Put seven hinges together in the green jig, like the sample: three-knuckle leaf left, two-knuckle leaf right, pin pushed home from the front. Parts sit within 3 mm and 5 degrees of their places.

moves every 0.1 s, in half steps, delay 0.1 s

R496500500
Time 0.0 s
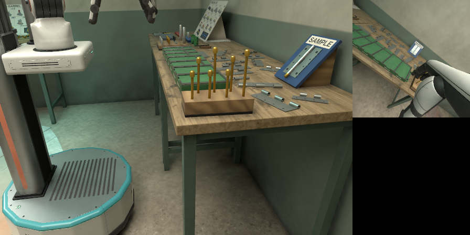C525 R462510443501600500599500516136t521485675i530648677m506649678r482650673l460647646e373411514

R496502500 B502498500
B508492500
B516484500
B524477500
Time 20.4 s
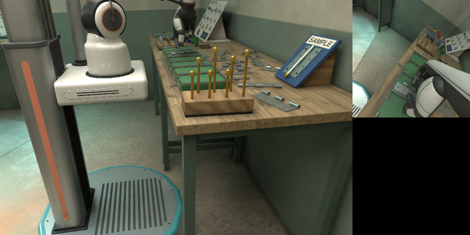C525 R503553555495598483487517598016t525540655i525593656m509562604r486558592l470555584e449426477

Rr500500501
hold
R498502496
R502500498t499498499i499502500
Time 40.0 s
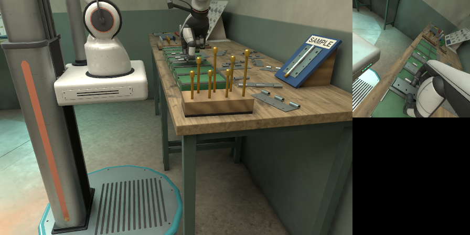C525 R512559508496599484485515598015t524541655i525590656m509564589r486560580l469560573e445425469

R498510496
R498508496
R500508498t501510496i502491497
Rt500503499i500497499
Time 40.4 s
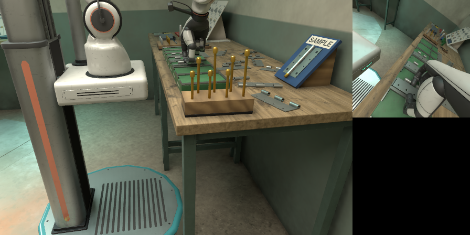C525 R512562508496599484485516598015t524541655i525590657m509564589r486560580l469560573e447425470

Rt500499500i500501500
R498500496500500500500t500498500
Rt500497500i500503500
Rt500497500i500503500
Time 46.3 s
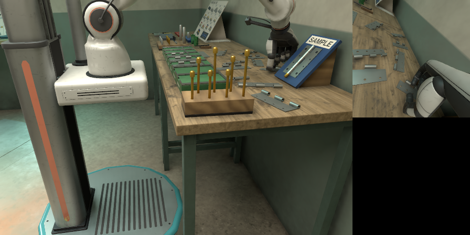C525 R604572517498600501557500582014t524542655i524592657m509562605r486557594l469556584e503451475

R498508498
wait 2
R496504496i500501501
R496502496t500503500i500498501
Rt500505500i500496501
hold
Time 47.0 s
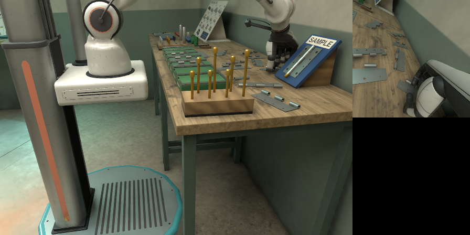C525 R605573517499600502557499582013t524542655i525591656m509562605r486557594l469556584e503452475

Rt500498500i501495500
Rt500499499i500498499
Rt501504498i501495498m500500497r500501497l501500498
Rt501510496i501492496m500499495r500500496l501501496
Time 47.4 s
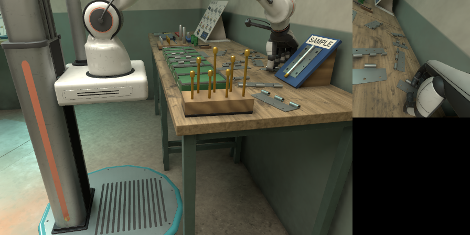C525 R605573517499600502557499582010t524543655i525587656m509562605r486557594l469556584e503452475

Rt501511496i502490496r500500496
R498500496t501512496m500500495r500500496l501501496
R498498496i502489496m500500495r500500496l501501497
R498494498r500501496l501501497
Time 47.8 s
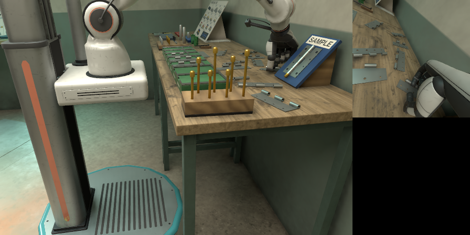C525 R605573517499600501557500582009t524544655i525588656m509561600r486557589l470557580e503452475

R498486498m500500496r500501496l500501497
R498478498i502489494m500500496r500501496l500501497
R494464498500498500500
R488450503498496500500m500501497r499501496l500501497
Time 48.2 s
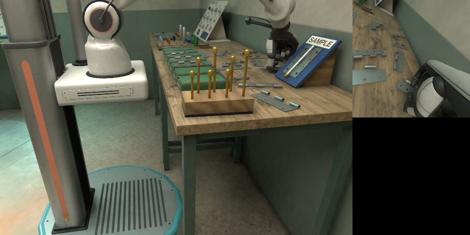C525 R605570517499600501557500582009t525544655i525588657m509561594r486558584l470558576e502451475

R469440514498488500500
R447440527496482502500m500502498r499502498
R426452538494478502500
R413466547494476502500m500502498r500502499l500500499
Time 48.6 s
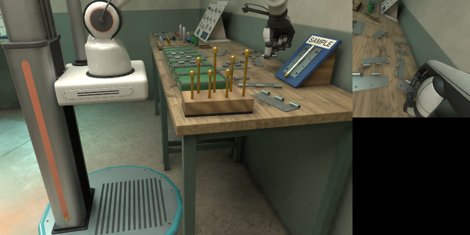C525 R598558520499600500550501586010t524544655i526587657m509562591r486559580l469559573e495444475

R405478550496478504500
R405484550496482504500
R405490550496484504500
R405492552498484504500
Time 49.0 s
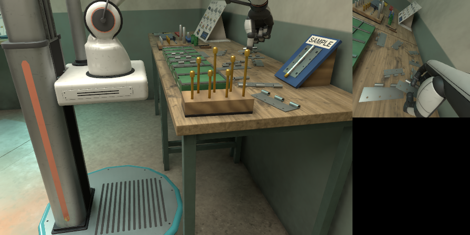C525 R579553531499600495537505593010t524544655i526587657m509564589r486561580l469559572e483437478

R401496552498484502500
R403496550498486502500
R403498550498488504500
R407498549498488504500
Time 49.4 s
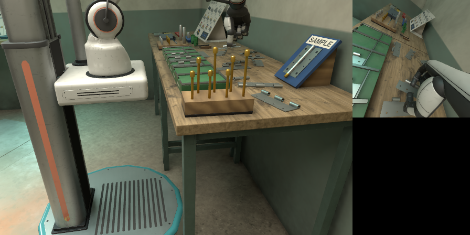C525 R559552542499600493526507596010t524544655i526587657m509564589r486561580l469559572e471431480

R405500550498486502500
R405500550498486502500
R405500550498486502500
R405498550498486502500
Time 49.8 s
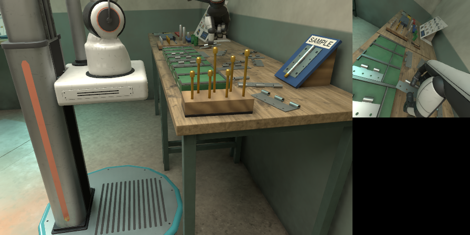C525 R539551553499599490517510598010t524544655i526587657m509564589r486561580l469559572e462428481

R405498550498484502500
R405500550498484504500
R407500549496482504500
R409500547496478504500
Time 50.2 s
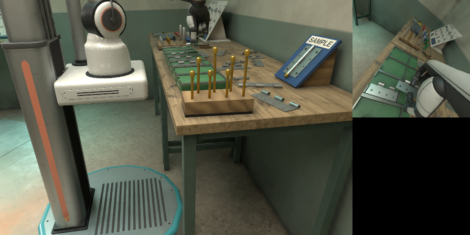C525 R518551564499599487505513599010t524544655i526587657m509564589r486561580l469559572e455427481

R420510541496476502500
R438522532498478502500
R463530520500486504500
R484530507
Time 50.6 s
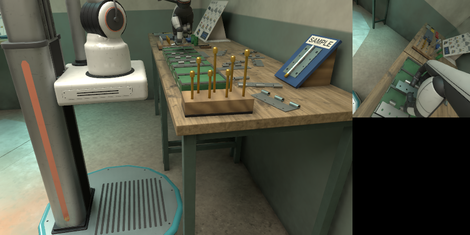C525 R502554574501599483489517598010t524544655i526587657m509564589r486561580l469559572e453427484

R496520498
hold
hold
R498500498500500500500
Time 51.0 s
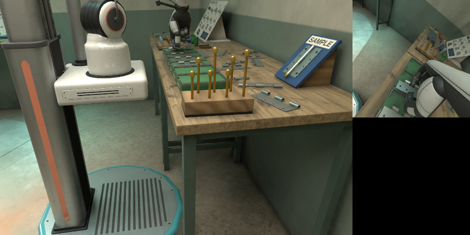C525 R500558575500599483486517598010t524544655i526587657m509564589r486561579l469559572e455428487

hold
hold
hold
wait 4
R500502500500502502500
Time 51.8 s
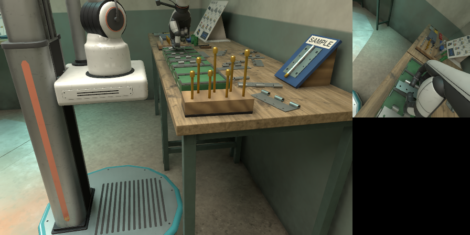C525 R500558575500599483486517598010t524544655i526587657m509564589r486561579l469559572e455428487

R502504502500502504500
R502508502500504506500
R502510500502504506500
R500512498
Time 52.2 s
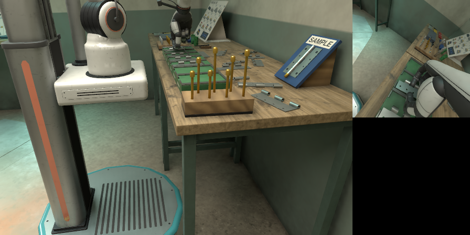C525 R500559576496598483488516598010t524544655i526587657m509564589r486561580l469559572e456429488

R498512496
R498510496t501512494i501490495
R498508498500500500500t501509496i501492497
Rt500503499i500497499
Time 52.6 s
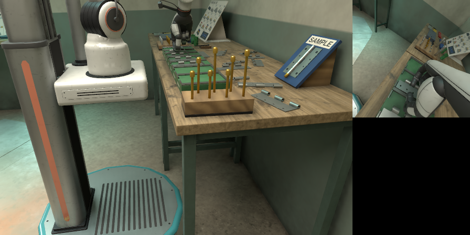C525 R500562576495599484488516598011t524544655i525587657m509564589r486561579l469559572e458429490

Rt500499500i501500500
Rt500499500i500502500
Rt500498500i500503500
Rt500497500i500504500
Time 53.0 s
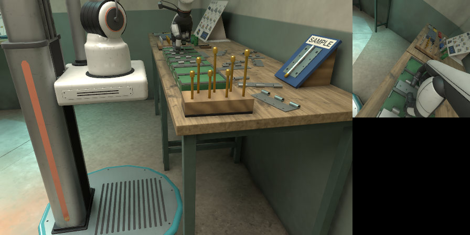C525 R500562576495599484488516598012t525543655i526588657m509564589r486561580l469559572e458429490

Rt500497500i500504500m500498505r500498503l500499502
Ri499503500m500499508r500497509l501497508
Rm500499508r500499507l501498505
Ri499500500m500500509r500499504l502497505
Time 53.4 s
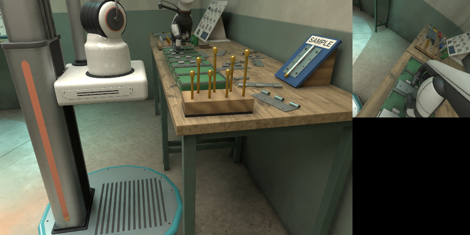C525 R500562576495599484488516598016t524540655i525593657m509563595r486558585l469557577e458429490

Rm500499507r500500503l501498504
R498496496m500499505
R498490496r500500503
R500480498m500500502r500500503l500500502
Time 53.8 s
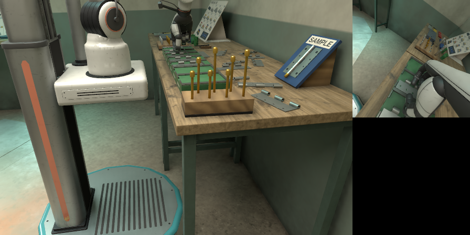C525 R500561576495599484488516598016t524540655i524593657m509562603r486558590l470555582e458429490

R500474498t500501499r500500503
R498468498l501501502
R498468496m500500501r500499502
R498474498
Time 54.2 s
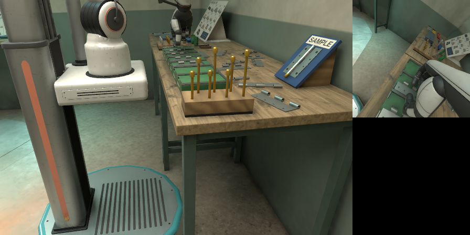C525 R500555576495599484488515598015t524541654i524593657m509562605r486558593l470555584e456428487

R498482498l500500501
R500490498
hold
hold
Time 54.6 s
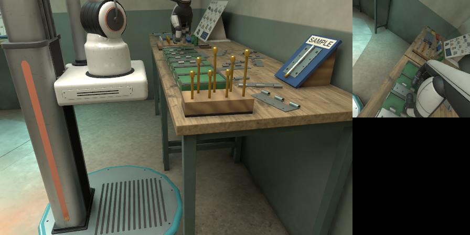C525 R500552576495599484488516598015t524541654i524593657m509562605r486557594l470555585e454428485

hold
R512492505500514498500t500497501i500503500
R529486514502528496500t499491501i499508500
R545490521504542496500i499508500
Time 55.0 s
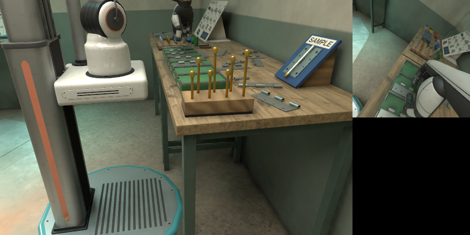C525 R503551577495599484495516599017t524539655i524594657m509562605r486557594l470555585e454428485

R553498523504552494500t499494500
R556502525504554492500
R554502527504552492500
R548502525504546492500
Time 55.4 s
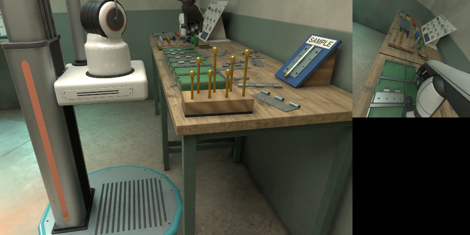C525 R514550583492599488533514594028t523532655i523601657m509562605r486557594l470555585e455428487

R543504522504542492500
R541504520504540492500
R537506518502536492500
R539504520502536492500
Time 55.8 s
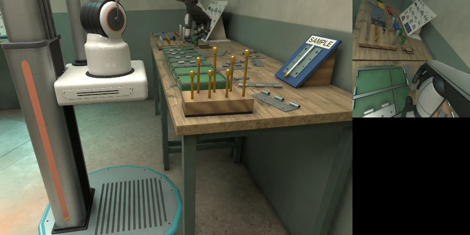C525 R524551588492599492561511579028t523532655i523601657m509562605r486557594l470555585e457429491

R539504518502538492500
R543506520502542492500
R547508523502546492500
R556510527504554492500
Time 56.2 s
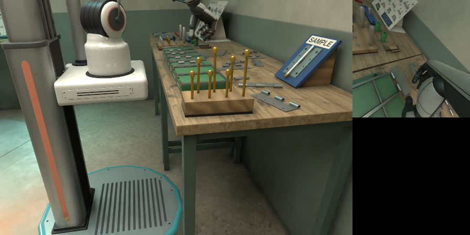C525 R534552593494600495582508557028t523532655i523601657m509562605r486557594l470555585e460432497

R564512532503562490500
R572516538503570488500
R578520540503576488500
R570524536501570488500
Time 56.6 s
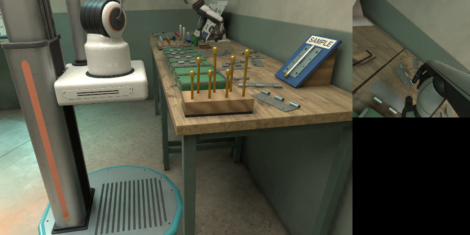C525 R549555601498600500599502511028t523532655i523601657m509562605r486557594l470555585e466439509

R556524529501556490500
R537526518502540492500
R525526511500526494500
R510518503500512496500
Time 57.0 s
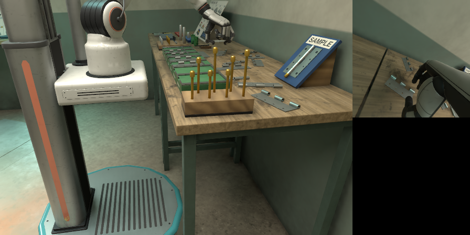C525 R561561607503600501596498472028t523532655i523601657m509562605r486557594l470555585e475456527

R502508500
hold
hold
hold
hold
